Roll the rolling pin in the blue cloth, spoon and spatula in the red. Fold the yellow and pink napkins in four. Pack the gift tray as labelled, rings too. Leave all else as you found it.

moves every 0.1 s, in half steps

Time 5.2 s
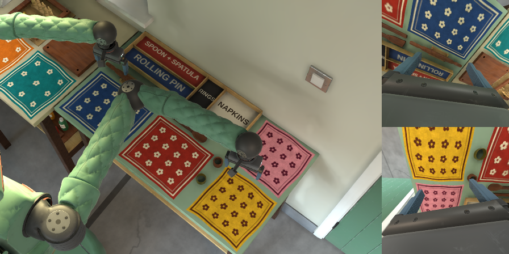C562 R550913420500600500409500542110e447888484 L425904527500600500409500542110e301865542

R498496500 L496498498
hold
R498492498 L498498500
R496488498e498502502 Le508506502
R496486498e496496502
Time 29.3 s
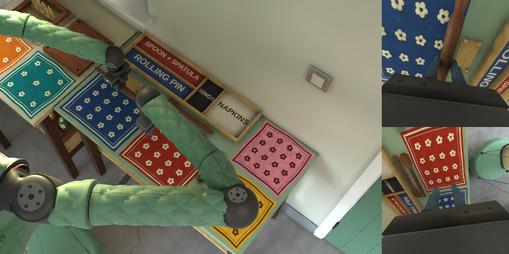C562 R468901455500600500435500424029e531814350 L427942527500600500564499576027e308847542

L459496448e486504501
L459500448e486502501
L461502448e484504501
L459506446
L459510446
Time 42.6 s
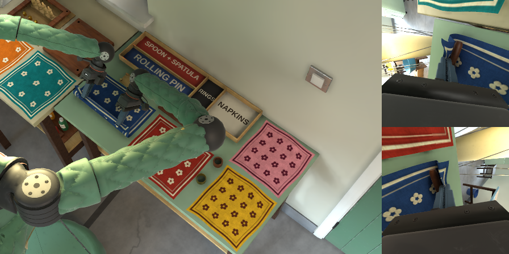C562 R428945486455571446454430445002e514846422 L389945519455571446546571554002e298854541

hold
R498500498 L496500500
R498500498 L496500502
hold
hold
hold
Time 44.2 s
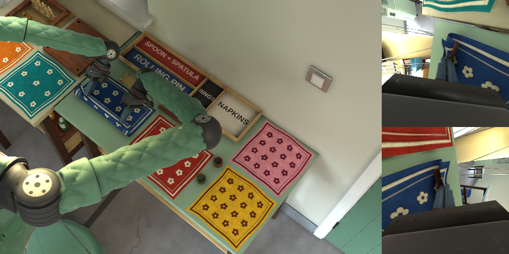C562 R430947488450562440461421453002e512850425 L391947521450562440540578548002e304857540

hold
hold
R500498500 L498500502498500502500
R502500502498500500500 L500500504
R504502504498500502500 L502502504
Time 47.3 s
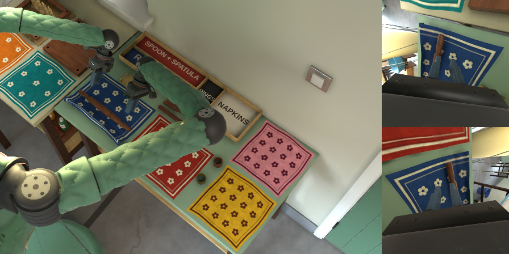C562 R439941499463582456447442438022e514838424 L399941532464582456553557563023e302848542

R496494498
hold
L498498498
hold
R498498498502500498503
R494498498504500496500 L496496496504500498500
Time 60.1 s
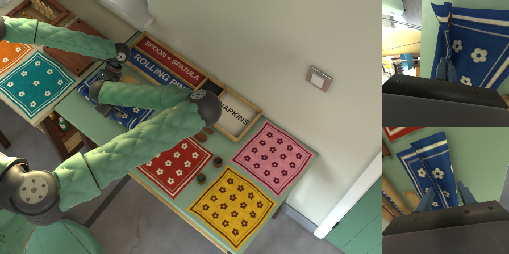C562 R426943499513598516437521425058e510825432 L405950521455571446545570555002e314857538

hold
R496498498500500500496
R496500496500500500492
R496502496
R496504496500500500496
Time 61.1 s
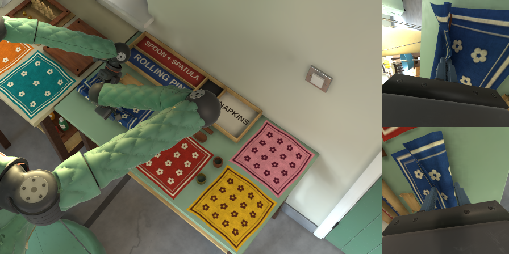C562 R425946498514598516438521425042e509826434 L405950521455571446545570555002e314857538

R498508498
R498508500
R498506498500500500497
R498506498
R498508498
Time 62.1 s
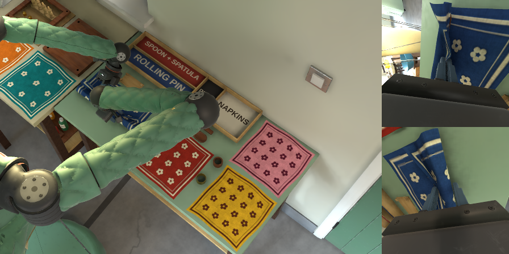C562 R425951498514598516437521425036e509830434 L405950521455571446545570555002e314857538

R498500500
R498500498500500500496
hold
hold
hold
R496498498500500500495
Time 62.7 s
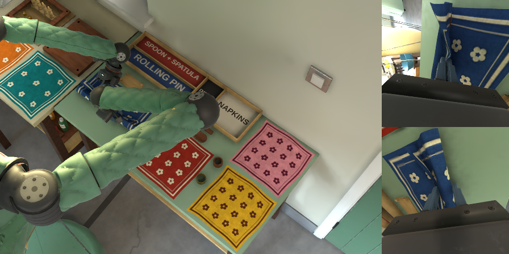C562 R425952498514598516437521425032e509831434 L405950521455571446545570555002e314857538

hold
R498498498500500500490
R498498498500500500490
R498498498500500500490
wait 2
L498498500500500500510
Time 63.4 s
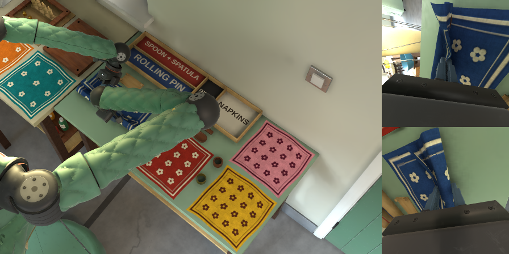C562 R425952498513598516438521425029e509831434 L405950521455571446545570555002e314857538

L498500502500500500512
L500500502
L502498502500500498503
L504494504502500496500
L504490508504500494503
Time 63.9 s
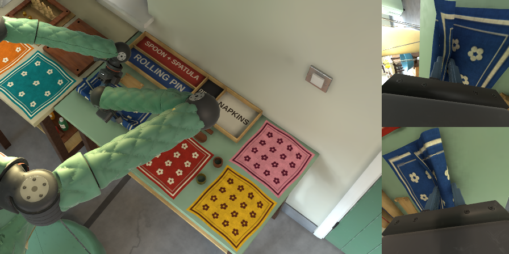C562 R425952498513598516437521425029e509831434 L405950522456572446546570555016e315857538

L505484510506500494500
L507480512508500494503e512484501
L507478510510500493500
L506478508511500491505
L500482502515500487500
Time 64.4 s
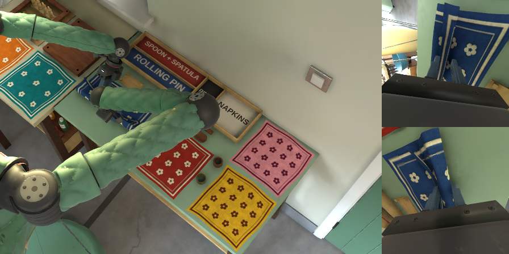C562 R425952498513598516437521425029e509831434 L408946525460578452550562560027e313852540

L496480500519500483506
L492480496521500481500
L492482494521500481506
L492482494523500481500
L492484494525500479506e474478507
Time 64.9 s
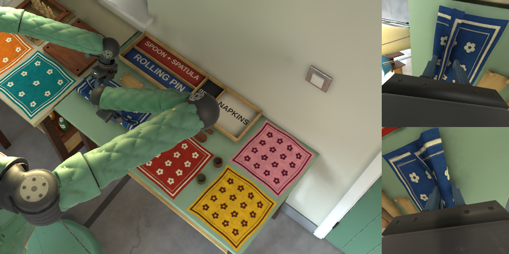C562 R425952498513598516437521425029e509831434 L407941524475592470559539571039e302844543

L492490492523500479500e470478506
L490492491523500479503
L489498489523500481500
L489498489521500481503
L489502487521500481500
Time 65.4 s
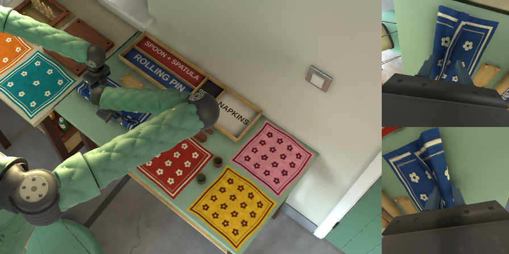C562 R425952498513598516437521425029e509831434 L405940522493599491564511576051e292839544

L487506485523500481504
L485506485523500481500
L487506485521500481503
L491504489519500483500e482510499
L492502492515500487500e488506499
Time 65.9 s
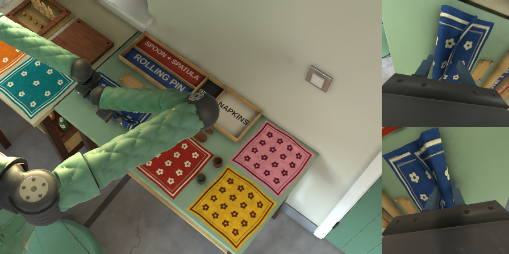C562 R425952498513598516437521425029e509831434 L402942519510599512563484576058e284839544

R498498500 L496500494508500492500
L498498498504500496500
hold
hold
hold
L498500498500500500496
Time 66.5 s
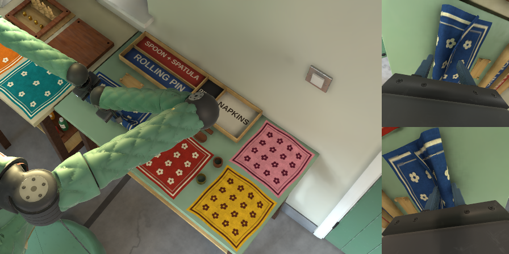C562 R425952498513598516437521425029e509831434 L401942518514598516563479575058e283840544

L496502498500500500493
L496504498
L496506496500500500497
L496508496
L496508496500500500497
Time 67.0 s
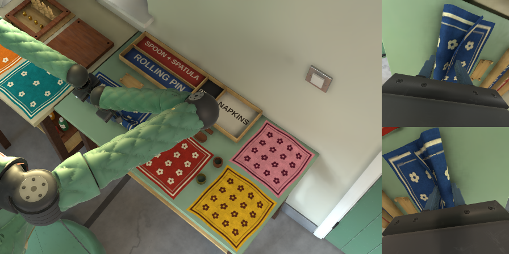C562 R425952498513598516437521425029e509831434 L401945518514598516563479575045e283841544

L496508498
L498508498
L498506498
L498506498500500500496
L498506498
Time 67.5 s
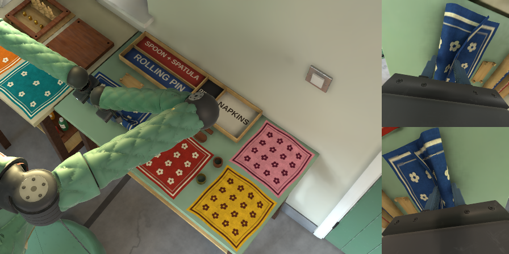C562 R425952498513598516437521425029e509831434 L401947517514598516563479575041e283843544

L498508498
L498508500
L498508500
L500506498
L500508498500500500497
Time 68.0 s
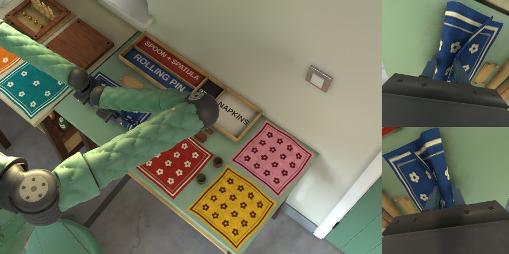C562 R425952498513598516437521425029e509831434 L401950518514598516563479575041e284844544

L498508498
L498506498
L500502500
L500500500
hold
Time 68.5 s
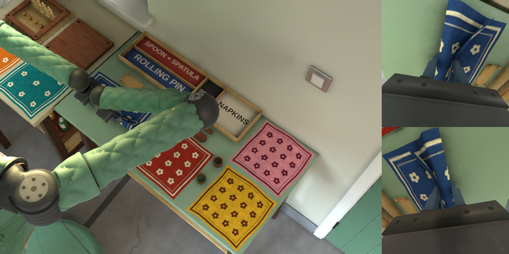C562 R425952498513598516437521425029e509831434 L401952518513598516563479575038e284846543

L498498498500500500494
hold
L498498498500500500495
hold
L498498498500500500490
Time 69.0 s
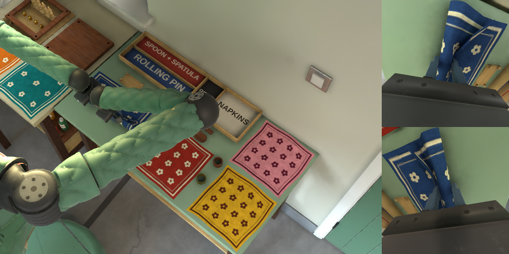C562 R425952498513598516437521425029e509831434 L401952518513598516563479575029e284846543

L498498498500500500490
L498498498500500498490
hold
hold
R498494498498500502500 L498494500498500504500
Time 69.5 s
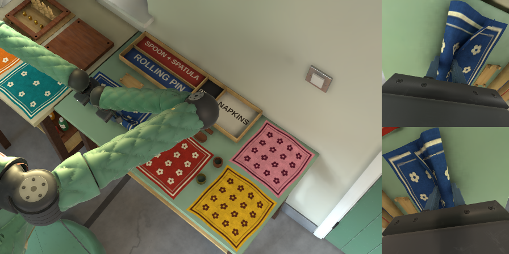C562 R425952498513598516437520425029e509831434 L401952518514598516562479575029e284846543

R498490498496500504500 L500488500496500506500
R498484498494500506500 L500482498494500506500
R498480498492500508500 L498480498492500506500e510486503
R498478498490500507500 L498480500492500508500
R498478498490500507500 L500480500489500509500
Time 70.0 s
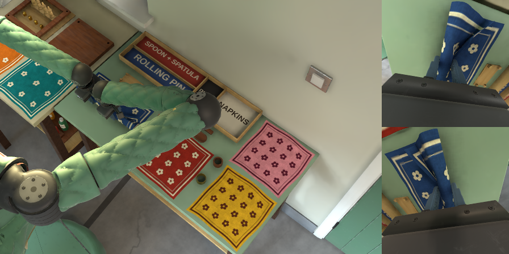C562 R425948498507599508436511424029e510828432 L401948518507599508564489576029e286842544

R498482498485500511500e500488502 L498480500485500511500
R498482498481500517500 L498480500481500515500
R498480498477500519500 L498480500479500519500
R498480498475500519500 L498480500477500521500
R498482498477500519500 L498482498477500521500
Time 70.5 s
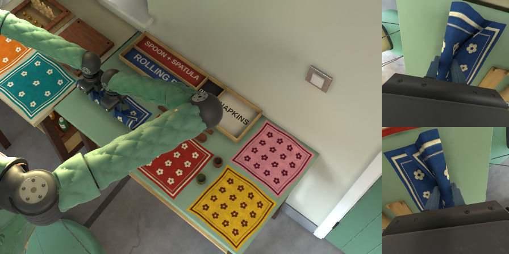C562 R425943498491599489436486424029e511826431 L401943518491599489564514576029e290840544

R498482498477500521500 L498482498477498521500e540508496
R498486498475500521500 L498486498475498521500e538508496
R496490498475500521500 L498490500475500521500e540518494
R496494498475500523500 L496494500475500523500
R496494500475500523500 L496496498475500523500
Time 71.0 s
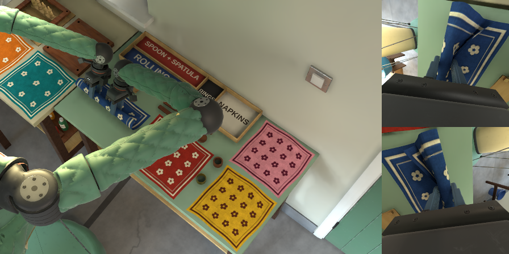C562 R425941498472590466442456432029e512831430 L401941518472590466558544569029e298842544

R498498498475500523500 L498498498475500523500
R496496498475500523500e485540517 L498496498475500523500
R496496498475500521500 L498496498475500523500
R496496500475500521500 L496496498475500521500e551534485
R496496498475500521500 L496494498475500521500
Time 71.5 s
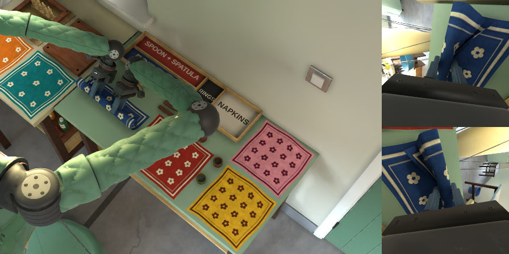C562 R425940497455571446454430445029e509840432 L401941518455571446546570554029e308849541

R496496498477500519500 L496496498477500521500
R498498498479500517500 L498498498479500517500
R498496498483500515500 L498496498485500513500
R498496498489500509500 L496496498491500510500
hold
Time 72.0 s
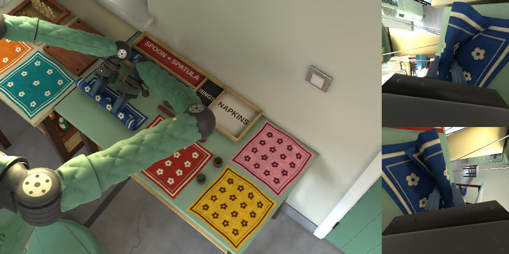C562 R425940497447556436464417457029e507848433 L401940517447556436536583543029e315855538

hold
hold
R498498500 L498498500
R498498500
hold
hold
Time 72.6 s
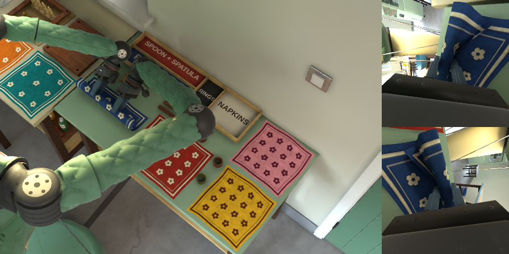C562 R425940497447556437464417457029e507849433 L401940517447556437536583543029e315855538

R496500498 L496500496
R494504496 L494504494e514508495
R490508491 L492510492e514510495
R490510491e487514515 L492510492
R492512494e487512515 L492512492
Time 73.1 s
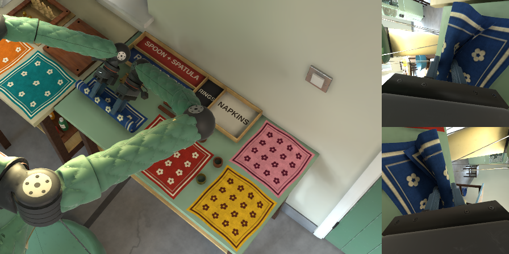C562 R423943496447556436464417457029e506850434 L400943516447556437536583543029e315855538

R494512496 L494512494
R496512498 L496512498
R500508500 L500510500
R502508502 L502508502
R502508504 L502508504
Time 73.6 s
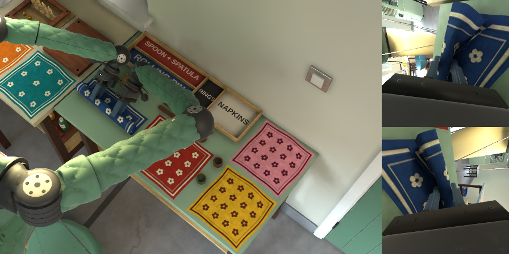C562 R423946496447556437464417457029e505851434 L400946516447556437536583543029e316858538

R500506504 L502506504
R500502502 L500504502
R500500500
hold
hold
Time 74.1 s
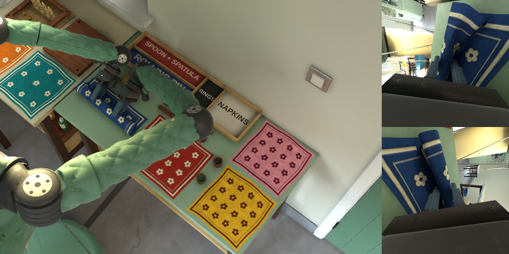C562 R424948497447556437464417457029e505852435 L400948517447556437536583543029e317859537

hold
R500494496500500498504
R500492496500500498517
R502490494
R502488494
R504490500510500493500
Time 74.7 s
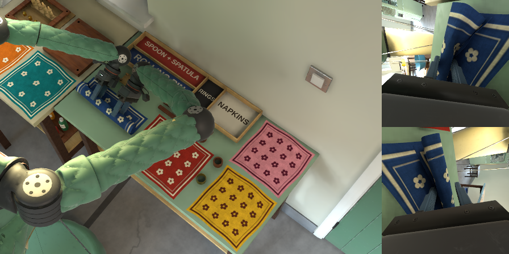C562 R425946496447557437464418457046e506851433 L400948517447556437536583543029e317859537

R506490506521500483500e504472504
R507484510523500479500e506460504
R505480510525500477500e506462502
R506480508525500477500e506464500
R506480506525500479500e506466498
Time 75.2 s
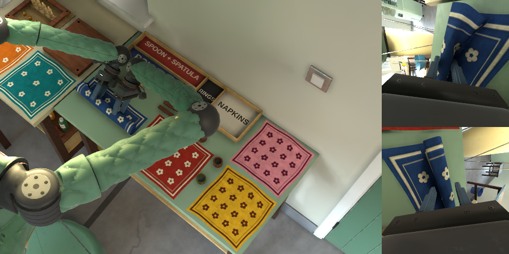C562 R427943498460578452450437441046e510839431 L400948517447556437536583543029e317859537

R500484502525500479500e504468500
R496490498525500479500
R494494496523500479500
R494496496523500477500
R494496496525500477500
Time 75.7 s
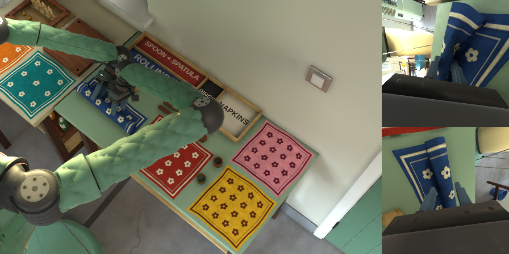C562 R427941498477593471440463429046e512829429 L400948517447556437536583543029e317859537

R494496494525500477500e495470510
R496496494525500479500
R494496496525500479500
R494496494525500479500
R494496496525500477500
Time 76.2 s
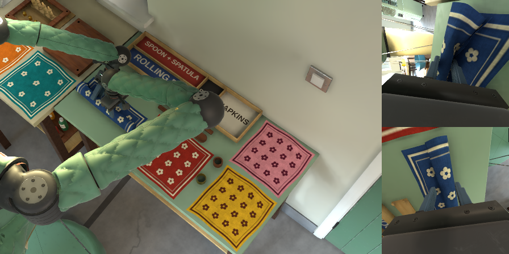C562 R426941497496600496436494424046e512822430 L400948517447556437536583543029e317859537

R494498496523500477500
R494496494523500479500e487498519
R494498494525500479500
R494498494525498479500
R492498494525498477500
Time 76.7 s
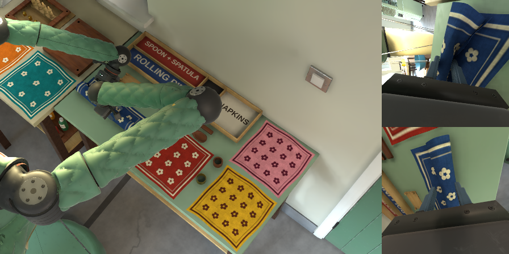C562 R425941496515597519438524426046e510821433 L400948517447556437536583543029e317859537

R494500494525500477500e489536515 Le514508493
R494502498523500479500e496554506
R496504498525500479500
R500510500525500477500
R502514504525500477500e487558511
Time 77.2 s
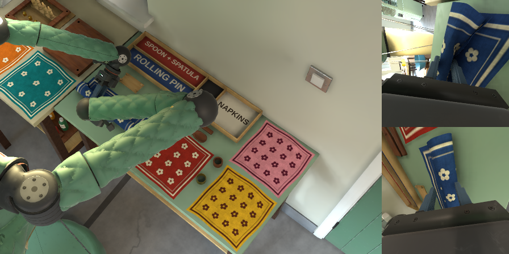C562 R425942495534585541446553435046e507831437 L400948517447556437536583543029e317859537

R504516508525500477500e492576500
R508516508523500481500e488560503
R506512506515500487500e492530508
R502506504506500494497
R500506502502500498497
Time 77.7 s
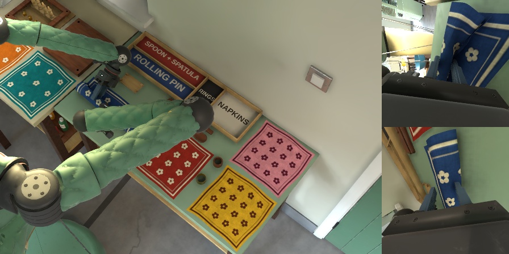C562 R426946498545572553454570445046e505843437 L400948517447556437536583543029e317859537

R500504502500500500497
hold
R500498500
hold
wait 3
R498498498500500500493
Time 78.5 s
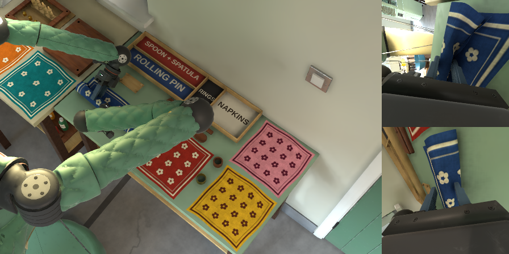C562 R427947498545572553454569445043e505843437 L400948517447556437536583544029e317859537

R496500498500500500485
hold
R496500498
R496500498500500500490
R498498498500500500490
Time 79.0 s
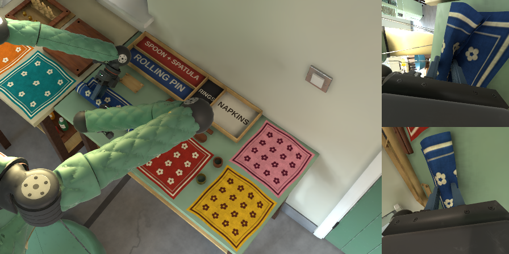C562 R426948497544572553454569445028e505844437 L400948517447556437536583543029e317859537

R498498500500500500490
R498498500500500498490
R498498500500500498490
hold
hold
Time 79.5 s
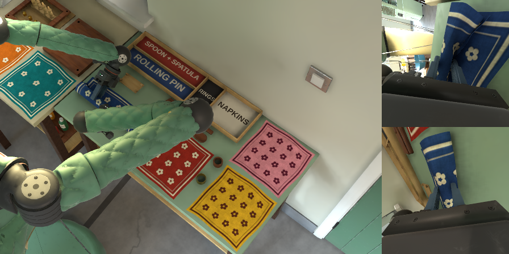C562 R426948498545572553454570445027e505844437 L400948517447556437536583544029e317859537

L498496498
hold
hold
hold
L496494500498500498504
L496492500498500498517
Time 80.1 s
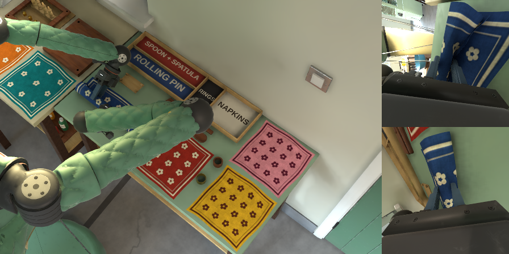C562 R426948498545572553454570445027e505844437 L400947517447556436536583543039e316859537

L494490500
L494490502502502498500
L500490504511500491500
R498496498498500502500 L506490508519500483500
R498496498489500509500 L505486510525500479500e485468511
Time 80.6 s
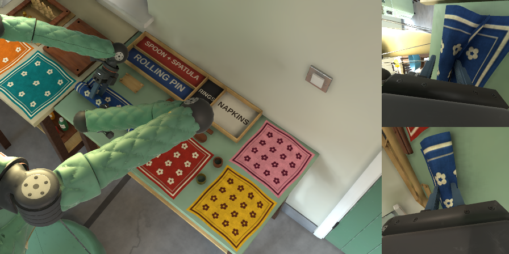C562 R426948497544574552453568443027e505844437 L401945518452567443543575551046e313855539

R498498498481500517500 L507482510525500479500e485464511
R498498498477500521500 L507478510525500479500
R498498498475500521500 L506478508525500477500
R496498500475500521500e511478489 L500486502525500477500
R496498500475500523500 L496492500525500479500
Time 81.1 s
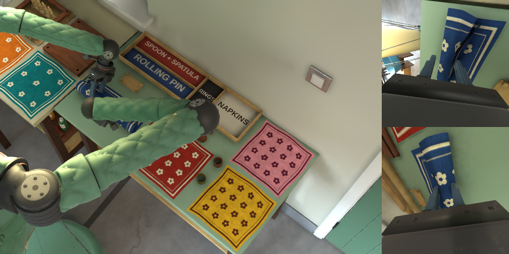C562 R426948498528590533443543430027e509838432 L402941520468587462556550566046e304845543

R496496498475500523500 L494496496523500479500
R498496498477500521500 L496496496523500479500e476484505
R498498500477500521500 L496496496525500479500
R498498498475502521500 L496496496525500477500
R498498496475502521500 L494496496523500477500
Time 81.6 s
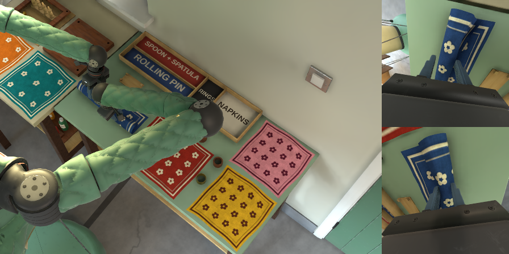C562 R426948497509599510436514424027e512834429 L402941519486598483563521575046e294839544

R496496498475500521500e500496502 L494494498525500479500
R496496500477500521500 L494496496525500479500e478488503
R498496500477500521500 L494498496525500479500
R498496498475500523500 L496498496523500479500
R498496498475500523500 L496498496523500477500
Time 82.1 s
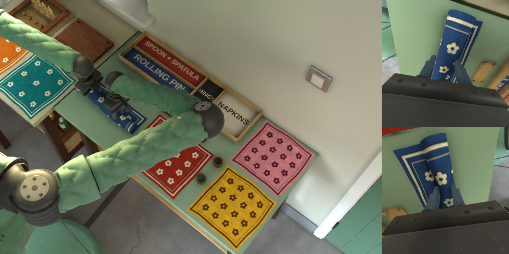C562 R426948497489598486437482425027e513834427 L401941519506600507564491576046e287835545

R498498498477500521500 L494498496525500477500
R498498498475500521500 L494498494525500479500
R496496498475500521500e487528515 L494498496525500479500
R496496498475500521500 L494500496525500479500
R498494500477500521500 L496502496523500479500
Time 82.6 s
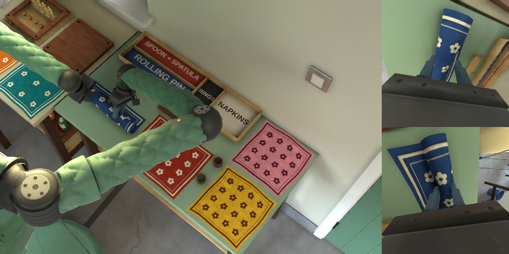C562 R426948497470588464443453432027e512840428 L400941518525592530559461570046e280839544

R498496498477500521500 L498504498525500477500e484532495
R498496498475500521500 L500510502525500477500
R498496500475500521500 L504514504525500479500
R498498498475500523500e477540523 L506518506525500479500
R498496498475500521500 L508514508523500479500
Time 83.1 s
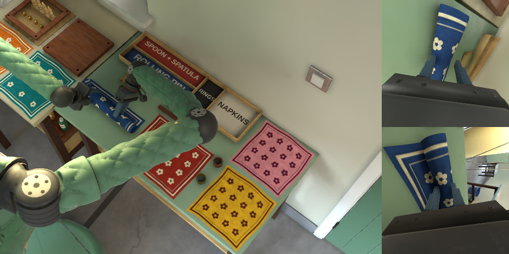C562 R426948497454570445455428447028e509849430 L401945519542576550549435558046e275850542

R498496498475500521500 L506512506515500487500
R496496498477498521500 L504510504506500494497
R498496496485498513500 L504504504
L502504502
R498496496500498502500
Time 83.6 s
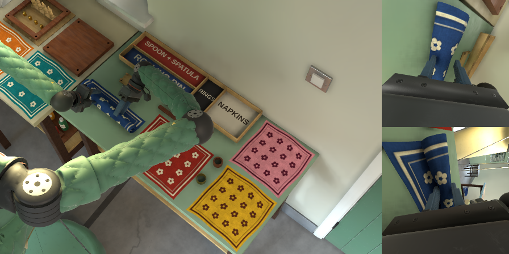C562 R426948497447556437463417458028e505855432 L402947520545572553546431555043e275855541

hold
hold
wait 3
L498500500500500500493
L496502498502500500485
L496502496
